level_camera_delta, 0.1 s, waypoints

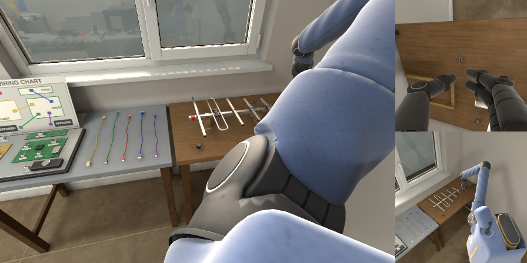R 495 543 813, 20 97 13, -96 22 -14, 21, tips 0 -22 177, 15 21 178, -15 21 178. Base. Head -63 40. Camera 653, 0 64 76, 100 0 0

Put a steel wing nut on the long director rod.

R510532493493503497499t500499499i500500499m500501500 B501500500 E501500
